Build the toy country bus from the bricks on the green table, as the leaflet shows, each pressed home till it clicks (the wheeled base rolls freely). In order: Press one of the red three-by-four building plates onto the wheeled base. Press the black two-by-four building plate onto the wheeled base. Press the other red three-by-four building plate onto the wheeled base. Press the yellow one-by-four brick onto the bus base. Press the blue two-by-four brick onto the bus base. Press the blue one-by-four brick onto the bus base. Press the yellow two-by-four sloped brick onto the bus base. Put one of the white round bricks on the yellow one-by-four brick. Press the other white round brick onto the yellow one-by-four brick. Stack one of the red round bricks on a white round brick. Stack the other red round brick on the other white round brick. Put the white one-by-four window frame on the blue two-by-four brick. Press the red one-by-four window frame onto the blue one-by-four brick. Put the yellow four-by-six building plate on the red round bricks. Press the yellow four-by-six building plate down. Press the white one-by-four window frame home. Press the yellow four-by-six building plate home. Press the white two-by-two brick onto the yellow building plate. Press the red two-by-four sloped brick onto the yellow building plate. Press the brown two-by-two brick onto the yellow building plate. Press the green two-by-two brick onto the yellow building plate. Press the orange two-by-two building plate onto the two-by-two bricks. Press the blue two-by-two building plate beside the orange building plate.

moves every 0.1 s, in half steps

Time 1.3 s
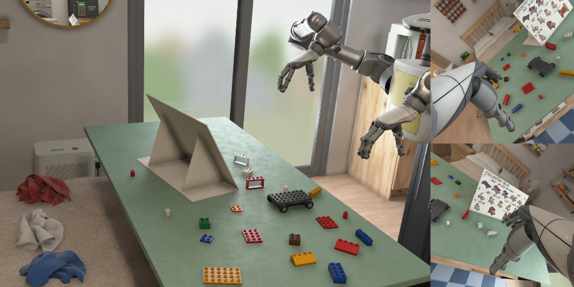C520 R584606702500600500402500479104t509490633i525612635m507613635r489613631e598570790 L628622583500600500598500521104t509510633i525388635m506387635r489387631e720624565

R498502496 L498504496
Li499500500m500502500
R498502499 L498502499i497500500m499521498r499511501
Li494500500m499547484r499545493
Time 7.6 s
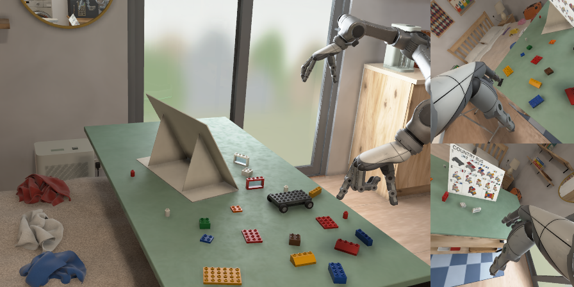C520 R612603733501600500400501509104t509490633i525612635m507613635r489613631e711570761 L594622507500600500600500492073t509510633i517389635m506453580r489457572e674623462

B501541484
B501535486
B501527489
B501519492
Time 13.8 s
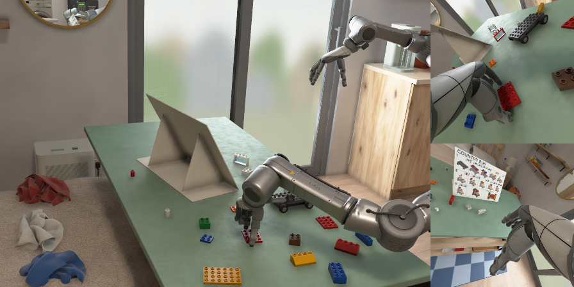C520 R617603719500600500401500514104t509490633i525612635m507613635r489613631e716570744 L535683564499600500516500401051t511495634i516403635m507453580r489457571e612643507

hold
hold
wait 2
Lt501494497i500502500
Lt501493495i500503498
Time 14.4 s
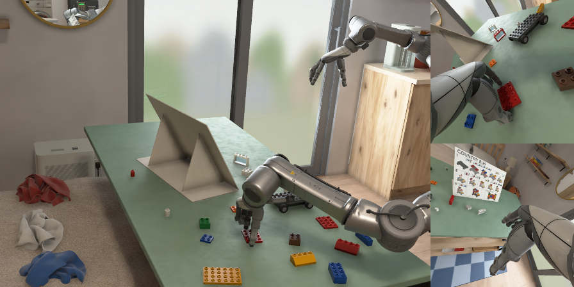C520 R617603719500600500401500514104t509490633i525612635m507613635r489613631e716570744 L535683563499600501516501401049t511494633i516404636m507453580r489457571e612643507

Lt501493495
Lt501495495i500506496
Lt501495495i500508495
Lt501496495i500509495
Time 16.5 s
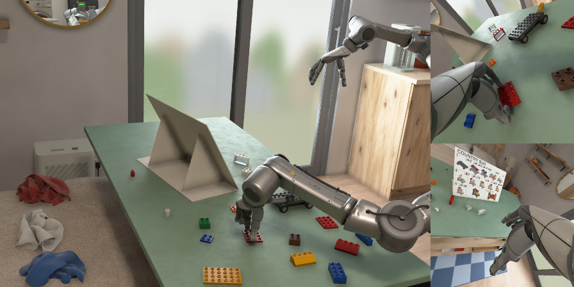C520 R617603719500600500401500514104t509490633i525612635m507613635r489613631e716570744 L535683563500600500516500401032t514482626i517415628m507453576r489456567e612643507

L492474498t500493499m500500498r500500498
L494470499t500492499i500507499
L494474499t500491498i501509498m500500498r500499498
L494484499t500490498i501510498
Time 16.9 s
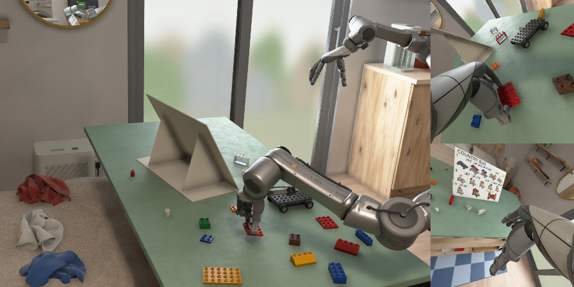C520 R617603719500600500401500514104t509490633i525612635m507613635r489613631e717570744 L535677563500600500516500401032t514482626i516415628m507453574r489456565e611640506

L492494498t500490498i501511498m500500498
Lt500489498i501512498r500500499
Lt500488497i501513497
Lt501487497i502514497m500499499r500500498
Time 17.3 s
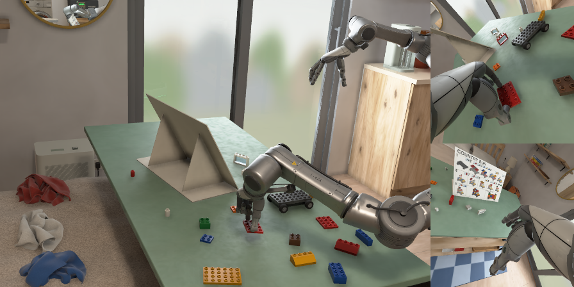C520 R617603719500600500401500514104t509490633i525612635m507613635r489613631e717570744 L535675563500600500516500401032t514482626i516415628m507453572r489455564e611640506

L496494501t501486497i502515497m500499498
L500474506t501485497i502516496r500499499
L515466524500498498500t501484497i502517496r500499499
L538478555501494496500t501483496i502518495m500500499r500499499
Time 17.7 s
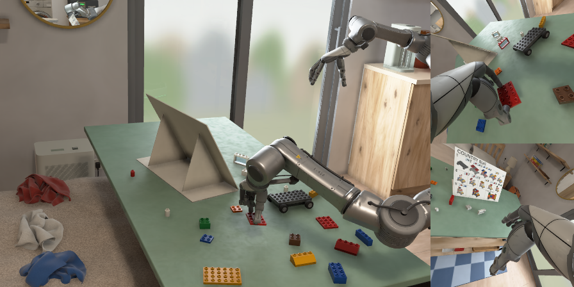C520 R617603719500600500401500514104t509490633i525612635m506613635r489613631e717570744 L538670567500600500518500402033t514482626i517415629m507452570r489454562e611639505

L555494578503492497500t501482496i502519495
L561500585503492497500t501482496m500500498r500500499
L563504586501492494500t501482496
L565504586503492495500t501482496
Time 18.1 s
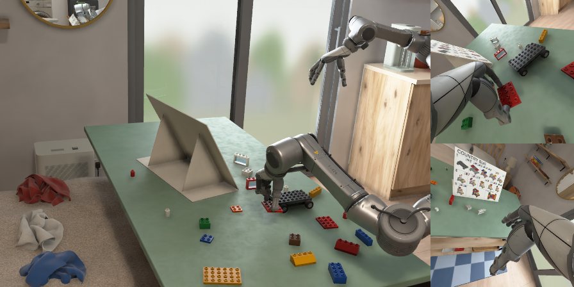C520 R617603719500600500401500514104t509490633i525612635m507613635r489613631e717570744 L552669586503600501524500403033t514482626i517415628m507452568r489454561e613645506

L565506588503492497500t501482496
L565506586503492497500t501482496r500499499
L565506588503492497500t501482496
L565508588503492495500t501482496
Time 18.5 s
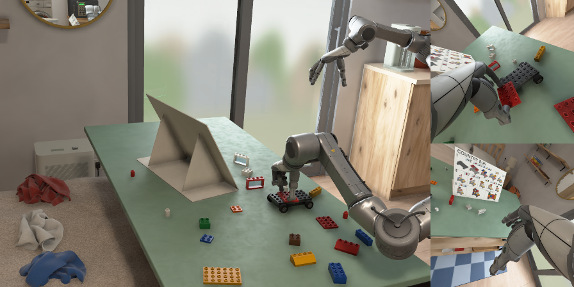C520 R617603719500600500401500514104t509490633i525612635m506613635r489613631e716570744 L567669604505600503530501405033t514482626i517415628m507452568r489453560e615651513

L564508584503492495500t501482496e511532540
L559508579503492497500t501482496e510530542
L546512563t501482496e510524535
L529516540500498498500t501482496
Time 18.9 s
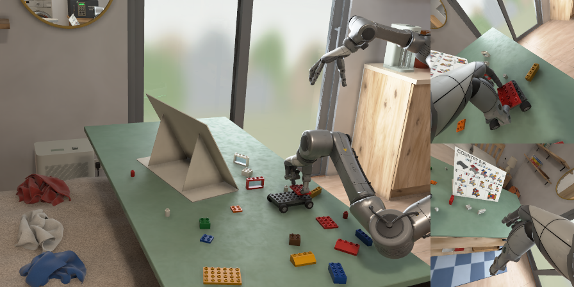C520 R617603719500600500401500514104t509490633i525612635m506613635r489613631e716570744 L578670619506600504534502406033t514482626i517415628m507452568r489453560e616657522

L513516522500498498500t501482496
L502512507t501482496
L498506501t501482496
Lt501482496
Lt501482496
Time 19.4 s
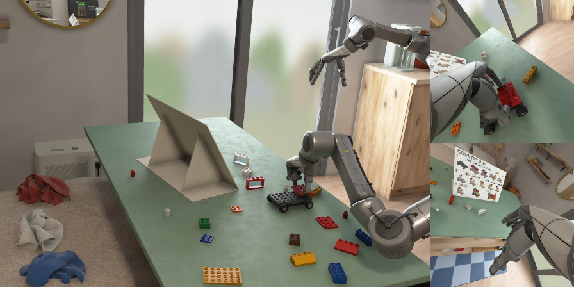C520 R617603719500600500401500514104t509490633i525612635m507613635r489613631e716570744 L581672621507600504535501406033t514482626i517415628m507452568r489453560e617659524

Lt501482496
Lt501482496
Lt501482496
Lt501482496
Lt501482496
Lt502482496
Lt502482496
Lt502482496
Lt502482496
Lt502482496
Lt502482496
Lt502482496
L498504500t502482496
Lt502482496
L498504500t502482496
Lt502482496
Lt502482496
L496504499500498500500t502482496
L494510500500492500500t502482496
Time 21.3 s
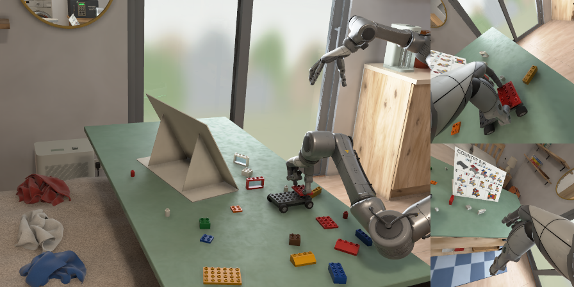C520 R617603719500600500401500514104t509490633i525612635m506613635r489613631e716570744 L581672621507600504537501407033t514482626i517415628m507452568r489453560e617659524

L494516500502488499500t502482496
L494516500502492499500t502482496
L494512499t502482496
L496510499t502482496
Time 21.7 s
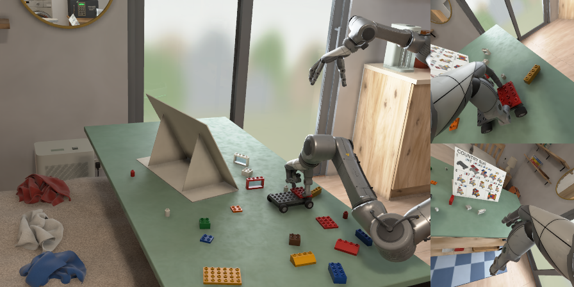C520 R617603719500600500401500514104t509490633i525612635m507613635r489613631e716570744 L580674622507600506541502409033t514482626i517415628m507452568r489453560e619661524

Lt502482496
L499506498
hold
L496506499
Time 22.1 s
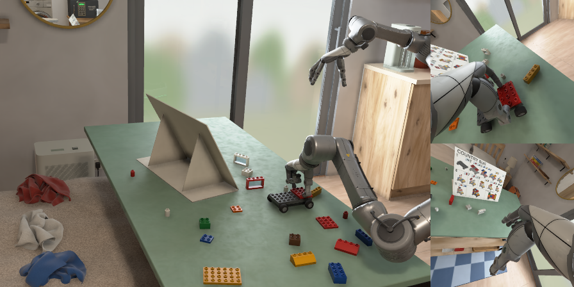C520 R617603719500600500401500514104t509490633i525612635m507613635r489613631e716570744 L580675622507600506541502409033t514482626i517415628m507452568r489453560e619661524

L496506501
L495506503
hold
L496508501
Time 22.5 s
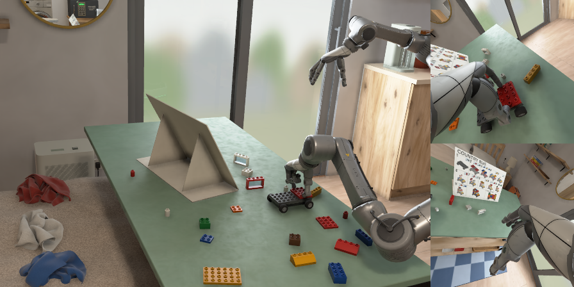C520 R617603719500600500401500514104t509490633i525612635m506613635r489613631e716570744 L580675622507600506541502409033t514483626i517415628m507452568r489453560e619661525

L498508500
hold
hold
L496508499
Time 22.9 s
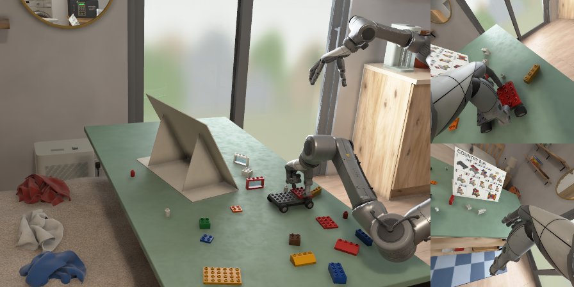C520 R617603719500600500401500514104t509490633i525612635m507613635r489613631e716570744 L580675622507600506541502409033t514483626i517415628m507452568r489453560e619661524

hold
hold
Lt502486498i501514497
L496506499t500495499i500505499
Lt500501500i500500501
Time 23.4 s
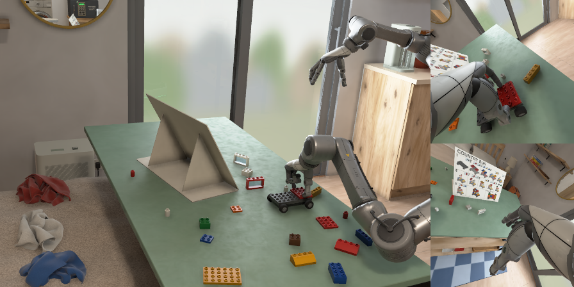C520 R617603719500600500401500514104t509490633i525612635m506613635r489613631e716570744 L580675622507600506541502409033t514483626i517415628m507452568r489453560e619661524

L496502499t500501501i500499501
L498492500498500501500i500498502
L501482502495502505500i500498502
L509482506493506511500t499505505i500496504m500501504r500502504
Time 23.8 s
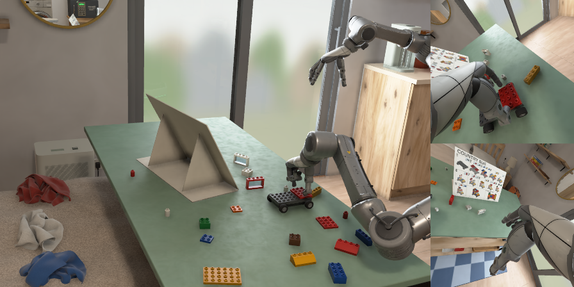C520 R617603719500600500401500514104t509490633i525612635m507613635r489613631e716570744 L581672622504600503540501408035t514484627i517413631m507452568r489453560e618660525

L513492507493506511500t499506506i500494505m500501506r500501505
L509500504496504507500i500495503m500500506r500501506
L501502502m500500507r500501506
Lt500501500i499499500m500500506r500501505
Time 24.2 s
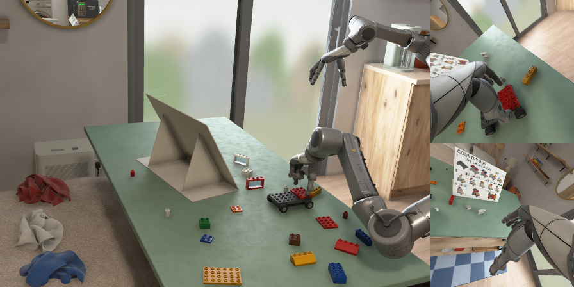C520 R617603719500600500401500514104t509490633i525612635m507613635r489613631e716570744 L582671623499600501538501407043t512489633i517407635m507453577r489455568e617659525

Lt499503500r500502504
Lt500500498i499501498m500500502
Lt501495494i500505495
Lt502491491i500508492
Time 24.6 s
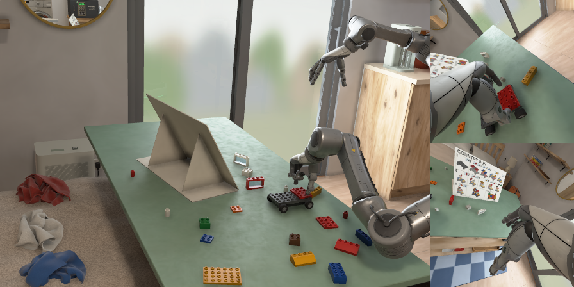C520 R617603719500600500401500514104t509490633i525612635m507613635r489613631e716570744 L582671623500600501538501407041t513488630i516409632m507453580r489457571e617659525

Lt502491492i500509491
Lt502491495i501509494
Lt501493498i501509497
Li501503500
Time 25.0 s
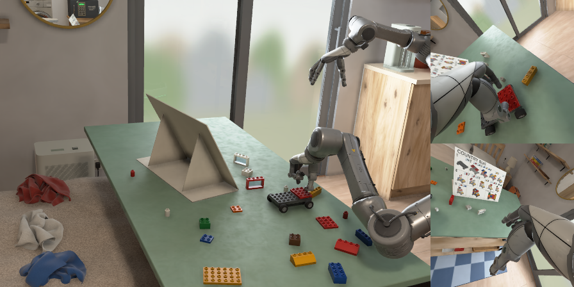C520 R617603719500600500401500514104t509490633i525612635m507613635r489613631e716570744 L582671623500600501538501407022t515476622i517423623m507453580r489457571e617659525

Lt500497500i500503500
Lt498507503m500500499
Lt498506502i500503500m500500498r500499498
Lt500502499i500501500m500500501r500499500
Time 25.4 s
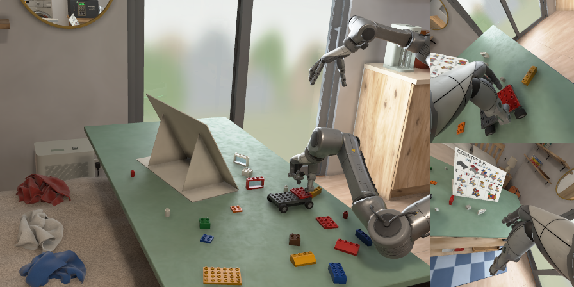C520 R617603719500600500401500514104t509490633i525612635m507613635r489613631e716570744 L582671623500600501538501407025t514480624i517425624m507453579r489457571e617659525

Lt501498498m500500501r500500501
Lt501497498
Lt501495500
Lt500498500i500502500r500500499
Lt500499500m500500499r500500498
Lt500498500i500499500m500500501r501500500
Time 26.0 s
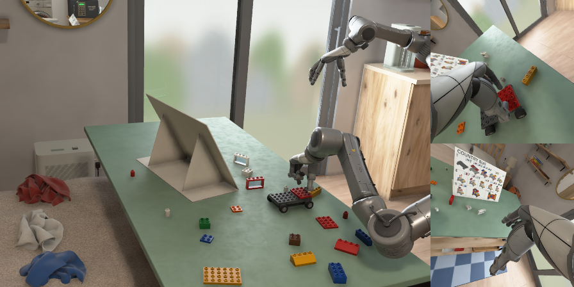C520 R617603719500600500401500514104t509490633i525612635m507613635r489613631e716570744 L582671623500600501538501407019t515475622i517427624m507453579r489457570e617659525

Li500499500m500500501r500500501
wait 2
L496506499
hold
L498506500
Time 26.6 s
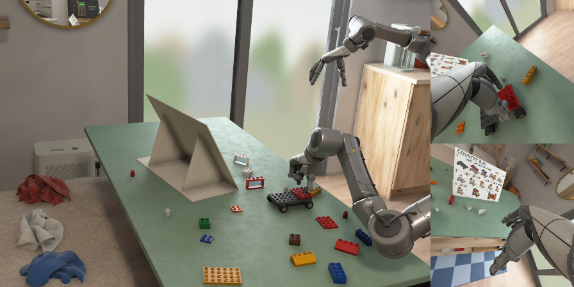C520 R617603719500600500401500514104t509490633i525612635m507613635r489613631e716570744 L582671623500600501538501407018t516473622i517425624m507453580r489457571e617659525

L498510500
L498516501
L496520501
L496520499
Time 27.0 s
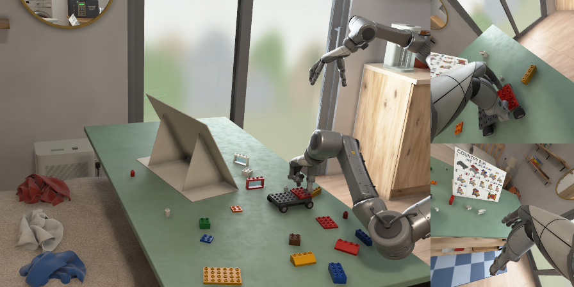C520 R617603719500600500401500514104t509490633i525612635m507613635r489613631e716570744 L582673623500600501538501407018t516473622i517425624m507453581r489457571e618660525

L496518499
L498516500
L498520500498500500500
L496524499
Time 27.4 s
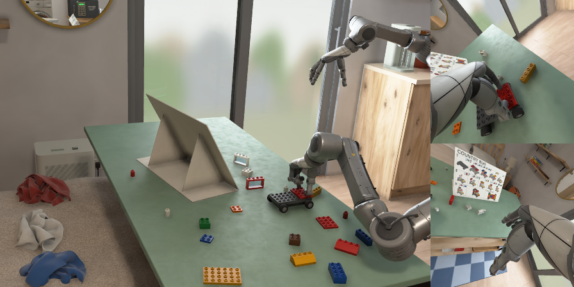C520 R617603719500600500401500514104t509490633i525612635m507613635r489613631e716570744 L583675623499600501538501407017t516473622i518426623m507453580r489457571e619661525

L494530499i500498501
L496536499
L496538499i499497502
L496540499i499498502
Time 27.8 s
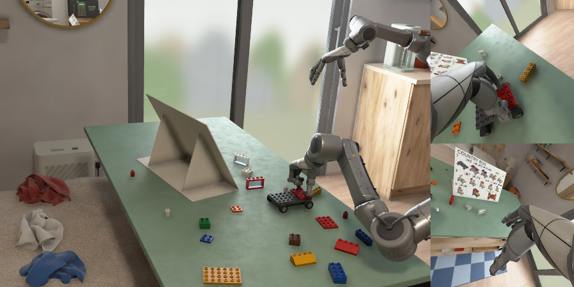C520 R618603719500600500401500514104t509490633i525612635m507613635r489613631e716570744 L583676623499600501538501407017t516473620i518427622m507453580r489457571e619661525

Li500499502m500500498r500500499
L497538497r500500498
Lm500500498
L497534497m500500498r500500498
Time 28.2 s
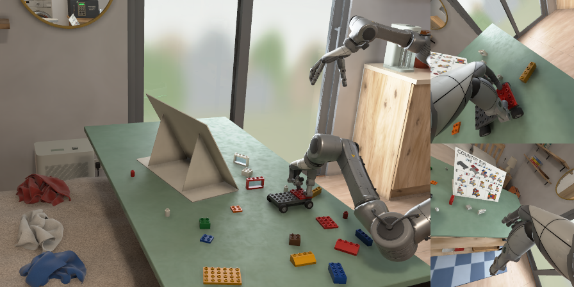C520 R617603719500600500401500514104t509490633i525612635m507613635r489613631e716570744 L582676623499600501538501407017t516474620i518427621m507453578r489457569e619661525

L497522497
L499508498
L499500498
L499494498t500500501i500500501
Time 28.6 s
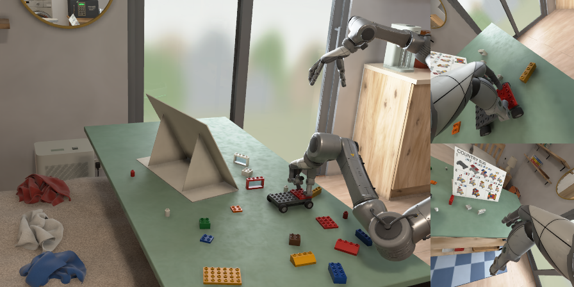C520 R617603719500600500401500514104t509490633i525612635m507613635r489613631e716570744 L582675623500600500538500407017t516473622i518427623m507453577r489457568e618661525

L498490500t500499500
L498488500t500501500i499499500m500500503r500500503
L496494499
Lt500501500
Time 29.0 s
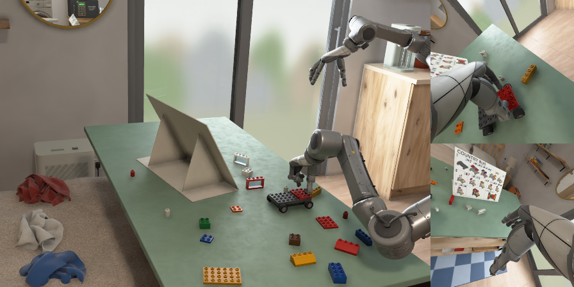C520 R617603719500600500401500514104t509490633i525612635m506613635r489613631e716570744 L582673623500600500538500407018t516474622i517426623m507453580r489457571e618659525

hold
L498504500
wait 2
L496502499t500502500i500498500
L496496499t499505500i499494500
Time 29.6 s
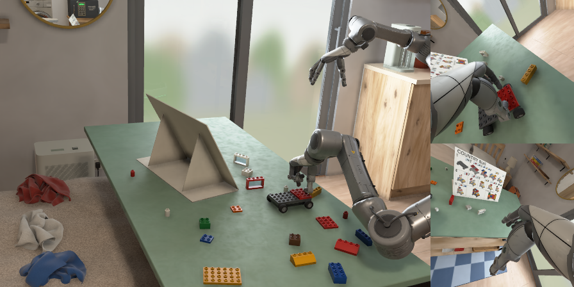C520 R617603719500600500401500514104t509490633i525612635m507613635r489613631e716570744 L582673623500600500538500407020t516475622i517424623m507453580r489457571e618659525

L494476492t499508501i499491501
L490458483500498500500t498510505i499490505
L479452453500494500500t497513508i500490507
L467460426500494498500t497513508i500494507
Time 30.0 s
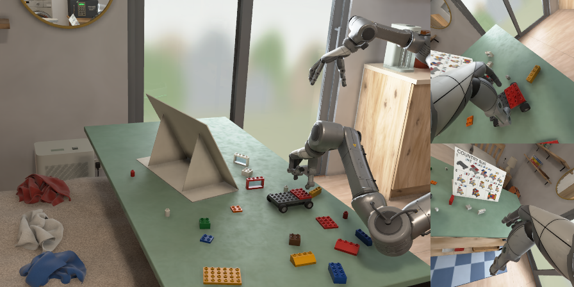C520 R617603719500600500401500514104t509490633i525612635m506613635r489613631e716570744 L581665618499600500540500408038t513486627i516412629m507453580r489457571e615656522

L460472405500494498500t499506505i500495505
L457484399500492498500t500501502
L456492396500492500500
L456498396500494500500t500499500e523490425
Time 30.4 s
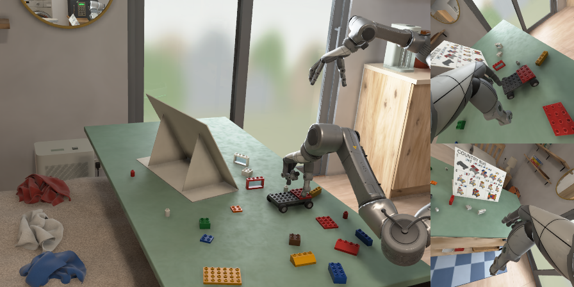C520 R617603719500600500401500514104t509490633i525612635m506613635r489613631e716570744 L571660594499600501545501411045t512491633i516407634m507453580r489457571e617652507

L454502396499494498500
L454504394499492498500
L454506394500492500500
L454508396500492500500
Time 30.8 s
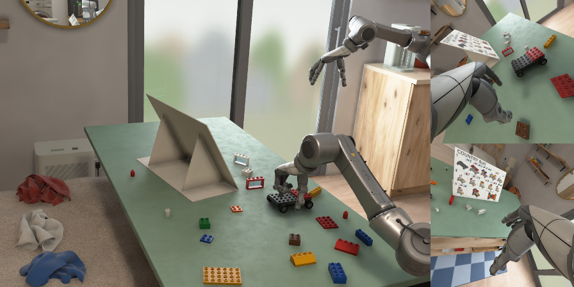C520 R617603719500600500401500514104t509490633i525612635m506613635r489613631e716570744 L562660572500600501550501413045t512491632i516407634m507453580r489457571e622650494

L454510396498492500500
L454510394498492500500
L456512394500492500500
L454510396500492500500e534486447
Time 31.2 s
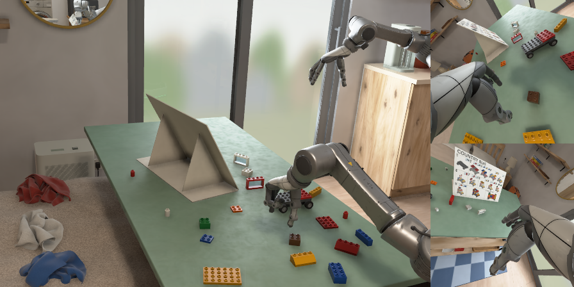C520 R617603719500600500401500514104t509490633i525612635m507613635r489613631e716570744 L553661550500600501555501416045t512491632i516407634m507453580r489457571e627646483

L454512394500492500500
L454512394500492500500
L454512396498492500500
L454510396498492500500
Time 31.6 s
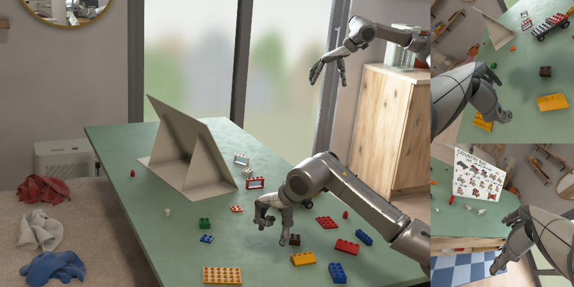C520 R617603719500600500401500514104t509490633i525612635m506613635r489613631e716570744 L545663528501600500559500419045t512491632i516407634m507453580r489457571e630643478

L454510396500492500500
L454510394500492502500
L454512394498492501500
L454512396498492501500
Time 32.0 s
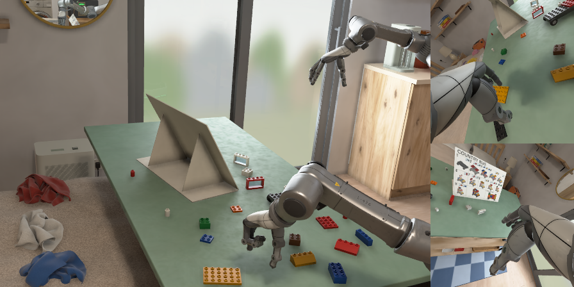C520 R617603719500600500401500514104t509490633i525612635m507613635r489613631e716570744 L536665505500600501563500423045t512491632i516407634m507453580r489457571e629638475

L455512400500494500500
L457510407500494500500
L465508427498494501500
L473508450498494501500
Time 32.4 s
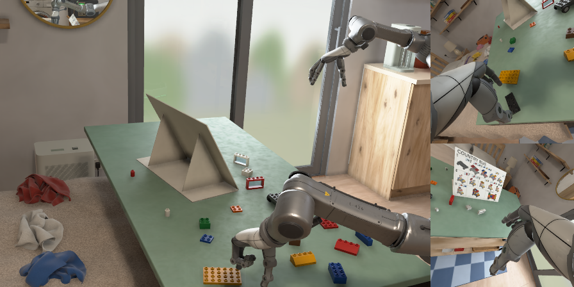C520 R617603719500600500401500514104t509490633i525612635m507613635r489613631e717570744 L529666488500600501566500425045t512491632i516407634m507453580r489457571e624631477

L482506473
hold
hold
hold
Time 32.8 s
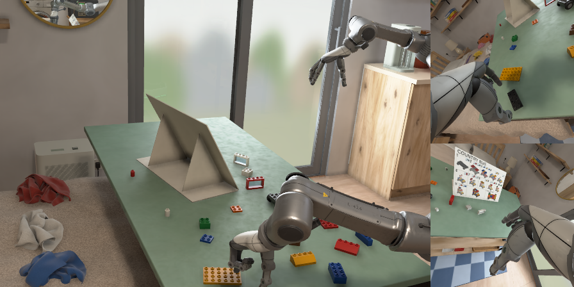C520 R617603719500600500401500514104t509490633i525612635m507613635r489613631e717570744 L528666486500600500567500426045t512491632i516407634m507453580r489457571e623630478

hold
hold
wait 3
L488518505
L485534511
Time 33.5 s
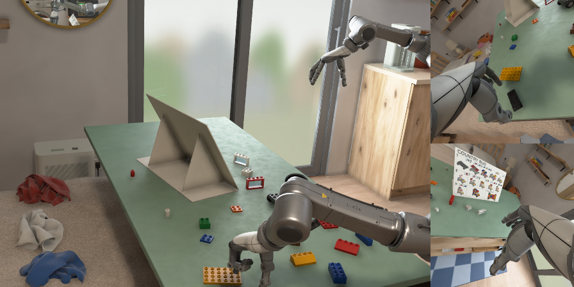C520 R617603719500600500401500514104t509490633i525612635m507613635r489613631e716570744 L528667487500600500567500426045t512491632i516407634m507453580r489457571e623631478

L484552513
L487562509500502500500
L489564503
L492558500
